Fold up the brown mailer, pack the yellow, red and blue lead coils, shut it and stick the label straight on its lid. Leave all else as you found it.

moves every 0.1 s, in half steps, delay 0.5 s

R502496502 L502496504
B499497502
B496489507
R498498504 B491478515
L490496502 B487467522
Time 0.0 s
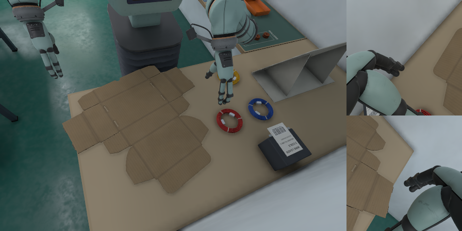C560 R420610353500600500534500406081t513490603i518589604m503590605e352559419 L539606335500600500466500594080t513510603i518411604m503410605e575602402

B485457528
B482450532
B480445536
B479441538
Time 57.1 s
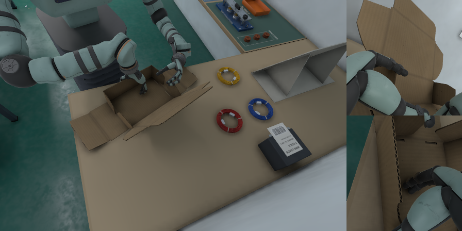C560 R470653370455589506589545488079t514494602i518585605m503585606e401608340 L502642374422514439442518579067t515496606i518421606m512412604e494645485

Rm500521495 Lt495505498m489512501
Rm500522494 Lm489512502
Rm500523494 Lt494503499m489511501
Lt494502499m489510501
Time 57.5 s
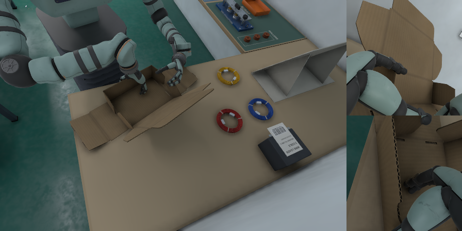C560 R469653370455589506588545488080t514494602i518587605m504585605e401608340 L502642374422514440442518579075t515504605i518419606m510413604e494645485

Rm500524494 Lt494501500m489509501
Lm488508501
Rm500524493 Lt495500500
Rm500525493 Lt496498500m487506500
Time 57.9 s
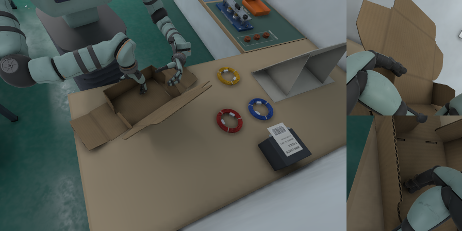C560 R469653370455589506588545488080t513494602i518586605m503586605e401608340 L502642374422514439442519579076t514507604i518418606m508418605e494645485

Rt500498501m500525492
Rt500496501 Lt497498499m487504499
Rm500525492 Lt497498499m486504499
Rt501498500
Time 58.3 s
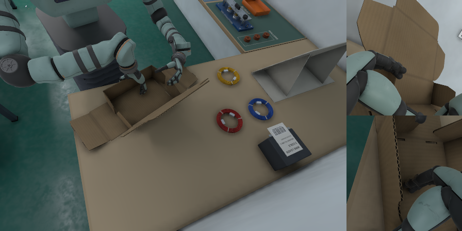C560 R469653370456589506589545488080t513494602i518586605m503587605e401608340 L501641375422514439442519579076t512508604i518418606m507421606e494646485

Rt501500500 Lm486503499
Lt498501500m486503499
L506516495t498502500
Rt500501500m500519494 L509504492m486504499
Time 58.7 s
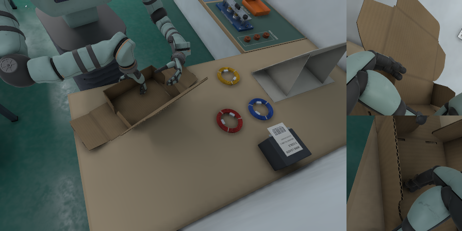C560 R469653370456590506589545488081t512490603i518586605m503590605e401608340 L501641375422514439442520579072t512504604i518417606m505421606e494646485

Rm501517494 L513494487511500511500t499501500m487504499
Rm501516495 L515484484515498517500t502500500m489504499
Rm501514496 L519478479520494523500m491503499
Rt498502500m501513496 L520476475523490526500m495502500
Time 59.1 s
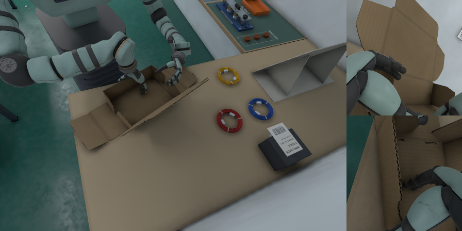C560 R469653370456590506589544488081t513489603i518586605m503594604e401608340 L501641375422514439442520579073t511503604i518417606m504418605e494645485

Rm501512497 L523474470525488530500m498501500e562458492
Rt498503500m501511497 L526474467528486532500m500501500e561454484
Rt498504501m501510498 L528478464530484533500m501500500e552458475
Rm500509498 L531484460528484532500m507498501
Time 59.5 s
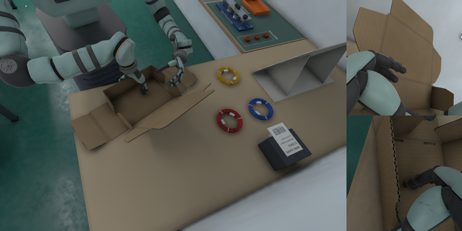C560 R470653369457590506589543488081t514489603i518586605m503595604e401608340 L504637372422513439440512579073t511505604i518417606m494420605e501642485

Rt499504501m500508499 L535498458528488526500m509497501
Rt499504501m501507499 L536514460527494524500
Rt499505501m501506499 L526516472519496515500m505499500
Rt499504501m501505500 L511508489508498506500m503499500
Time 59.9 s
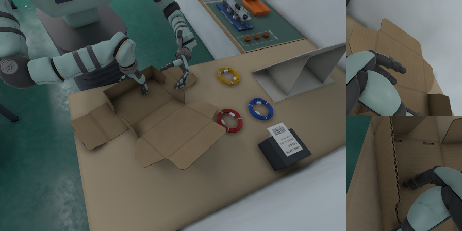C560 R470653369457590506589543488081t513491603i518586605m503595604e400608340 L508632366425510435434488574073t512504604i518417606m492420605e511635484

Rt499503500
Rt499502500m501504500 L500498500
Rm501503501
Rm501502501
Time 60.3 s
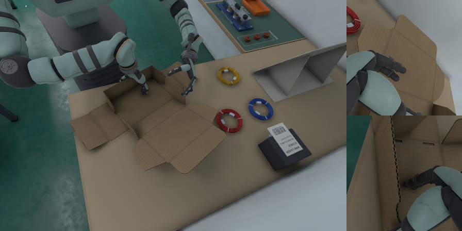C560 R470653369457590506589543488081t513492603i518587605m503595604e400608340 L516632357429509430434457562074t512504604i518417606m501418606e519628474

Rm501501501
Rm501501501
Rm501500501
Rm501499501
hold
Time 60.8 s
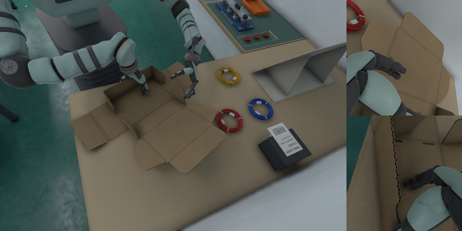C560 R470653369457590506589543488081t513493603i518587605m503594604e400608340 L517633356429509430434455561074t512504604i518417606m503417606e519627473

Rm501498502
Rm501497502
Rm501496502
hold
Rt498502500m501495502
Rm501494503
Rm501493503
hold
Rm501492503
hold
Rm501491503
Rm501490503
hold
Rm501490503
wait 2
Rm501496501
Rm500498501
Rm500500501
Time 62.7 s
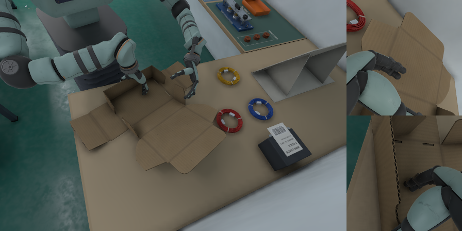C560 R470653369457590506589543488081t513493603i518588605m504589606e401608340 L517633356429509430434455561074t512504604i518417606m503417606e519627473

Rm500502500
Rm500503500
Rm500504500
Rm500505500
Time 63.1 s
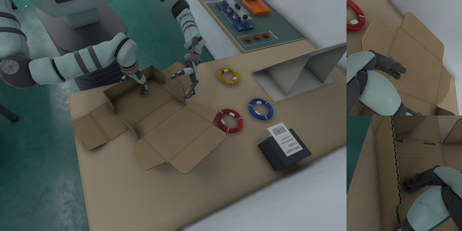C560 R470653369456590506589544488081t513493603i518588605m504584606e401608340 L517633356429509430434455561074t512504604i518417606m503417606e519627473

Rm500506500
Rm500507500
L505510494508498503500
Rm499509499 L511524489517498511500
L509528489517498513500
Rm499510499 L504524495513498510500
Rm499511499 L499520502509498505500
Rm499512498 L495516506506498502500
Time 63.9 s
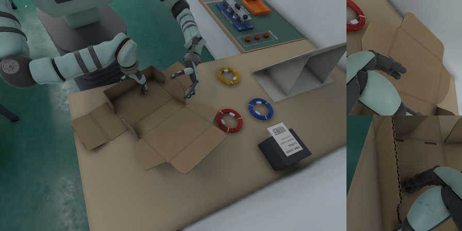C560 R470653370456589506589545488081t513493603i518588605m504585606e401608340 L517633356429509430434455560074t512504604i518417606m503417606e520627473

Rm499513498 L487506513495500496500
Rm499514498 L480494520484502488500
Rm499515498 L474488523478504483500
L472488526475504480500
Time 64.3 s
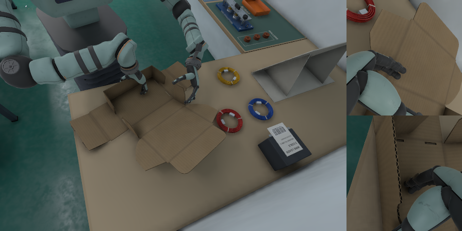C560 R470653370456589506589545488081t513493603i518588605m504585606e401608340 L519639354429511430438443554074t512504604i518417606m503417606e520626470

Rm499516497 L471492528476502482500m500501500
Rm499517497 L471494528480502487500
Rt500501500m499518496 L471496528483504489500m499503500
Rm499519496 L472498529487504490500m498504500
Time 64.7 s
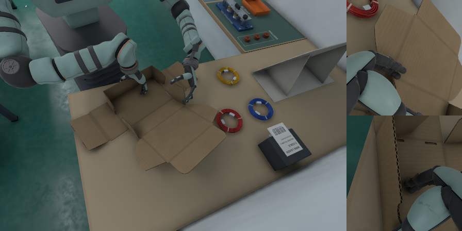C560 R470653370455589506589545488081t513493603i518588605m504585606e401608340 L516640358430511430435450557075t512504604i518417606m503417606e517629476

L480500520492504494500
Rm499520496 Lm497505500
Rm499520495 L497502500502500501500
Rm499521495 Lt501500500
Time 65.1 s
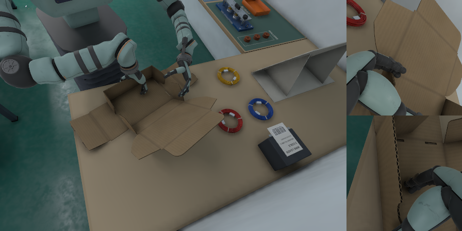C560 R470653370455589506589545488081t513494603i518588605m504586606e401608340 L510638364429508430431470566075t512504604i518417606m505415605e512634484

Rm499522495 Lm496504501
Rm499522494
Rm499523494 Lm496505501
Rm499524494 Lm496505500
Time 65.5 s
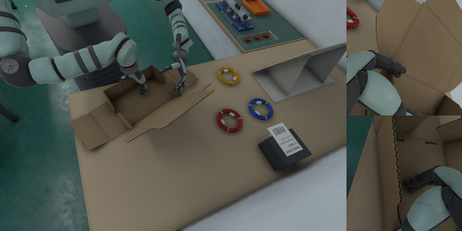C560 R470653370455589506589545488081t513494603i518588605m503586606e401608340 L507637367428507430431477569075t512504604i518417606m505416605e511634486

Rm499524493
Rm499525493 Lm496504500
hold
Rm499526492
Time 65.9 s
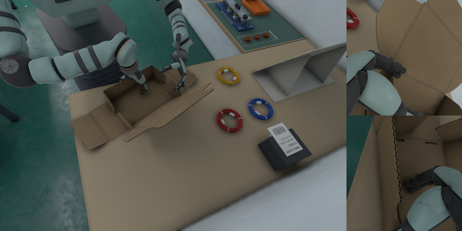C560 R470653370456589506589545488081t513494603i518588605m504586606e401608340 L507637367429507430431477568074t513504604i518417606m505417605e511634486

hold
Rm499527491
Lm496502501
hold
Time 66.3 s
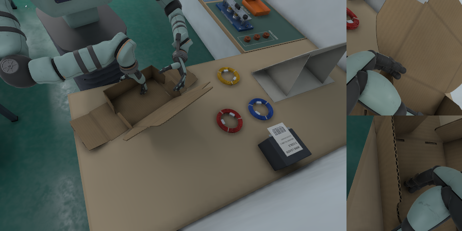C560 R470653370456589506589545488081t514494603i518588605m504587606e401608340 L507637367429508430431477568074t513504604i518417606m504418605e511634486

Rm499528491
Rm499528490 Lm496503500
Rt498500500
Rm499529490
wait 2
Rm499524491
Rm499522491
Rm499520492
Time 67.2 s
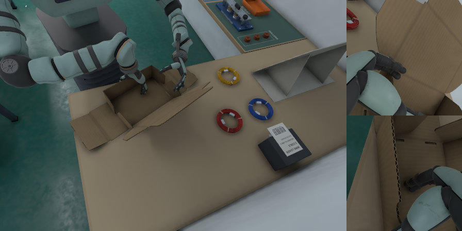C560 R470653370456590506589544488081t514493603i518588605m504590605e401608340 L507637367429508430431477568074t513504604i518417606m503417605e511634486

Rm499519493
Rm499516494
Rm500514496
Rm500512497
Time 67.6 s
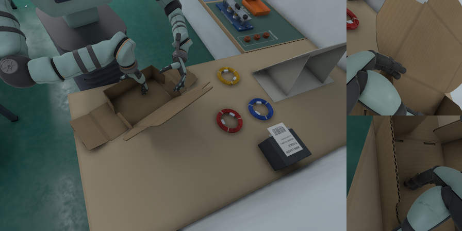C560 R470653370457590506589544488081t513493603i518588605m503595604e401608340 L507637367429508430431477568074t513504604i518417606m503417605e511634486

Rm501510498
Rm502506500
Rm503502501
Rm503498503
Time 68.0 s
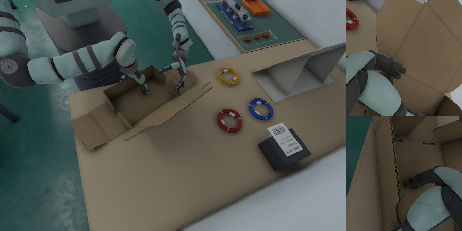C560 R470653369457590506589543488081t513493603i518588605m502599602e400608340 L507637367429508430431477568074t513504604i518417606m503418605e511634486

Rm503495503
Rm503492504
Rm503490504
Rm503487505
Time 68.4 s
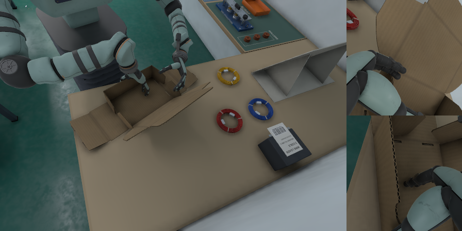C560 R470653369458591505590542487081t513493603i518588605m502604601e400608340 L507637367429507430431477568074t513504604i518417606m503418605e511634486

Rm503485505
Rm504482505
Rm504480506 Lm496502500
Rm503478505
Rm502481504
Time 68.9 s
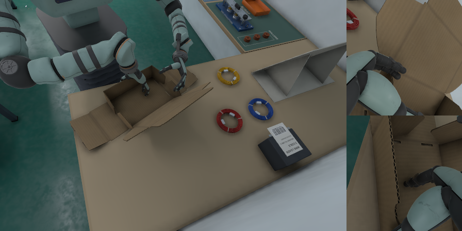C560 R471653369458591505590542487081t513493603i518588605m502602602e400608340 L507637367429507430431477568074t513504604i518417606m503418605e511634486

hold
hold
Rm499504500
Rm498510499
Rm498510498
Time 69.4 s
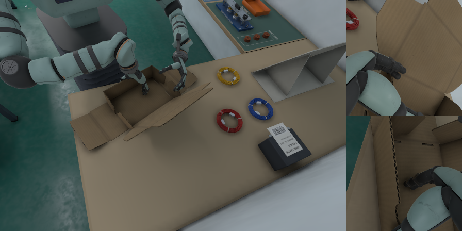C560 R470653369457590506589543488081t513492602i518588605m505587606e401608340 L507637367429507430431477568074t513504604i518417606m503417605e511634486

Rm498511498 Lm497503500
Rm498512498
Rm498512498
Rm499514498
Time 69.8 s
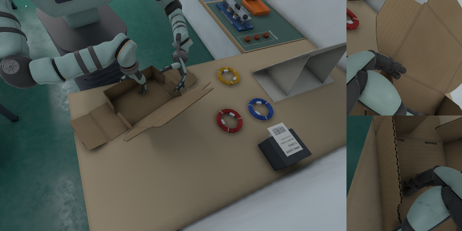C560 R470654370455589506589545488079t513493602i517589604m505580607e401608340 L507637367429507430431477568074t513504604i518417606m503417605e511634486

Rm499515497
Rm499516497
Rm498517497
Ri501500500m498517496
Rm498518496
Rm499518496 L499504502
Rm499519496 L494508508502502501500
L486510515500502497500
Rm498519496 L481514521496504495500
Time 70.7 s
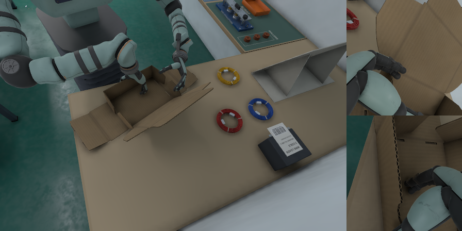C560 R470654370455589506588545488081t513493603i518588605m503585605e401608340 L507637367429507430431477568074t513504604i518417606m503417605e511634486

L478516526496504495500e484508523
Rm498518496 L478520526498504493500m495503500e480510525
L479522524496506489500m494503500e480508523
L483522519491506485500
Rm498515497 L488520516486506482500m493500500
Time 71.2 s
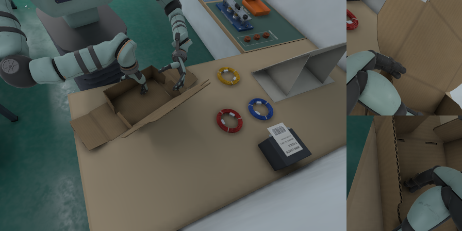C560 R470653370455589506589545488081t513493603i518588605m504588604e401608340 L505638370428508431431481570074t513504604i518417606m505417605e510635489

L495518509482506478500
Rm499512498 L500518503480506477500m494500500
Rm499511499 L500514500488502486500m494501500
Rm498510499 L500510500495500496500t495500500m495500500
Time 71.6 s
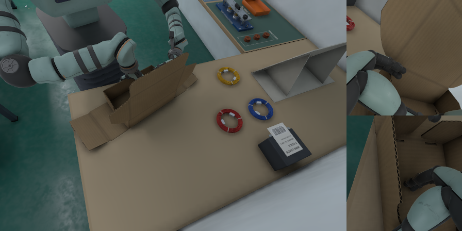C560 R470653370456590506589544488081t513493603i518588605m503592604e401608340 L500640375427511433432492573073t513504604i518417606m505420605e505637494

Rt500501500m498509499 Lt492501500m496500500
Rm498508499 Lt490502500
Rm498508499 Lt489503499m497501500
Rt500497501m498507499 Lt488503499
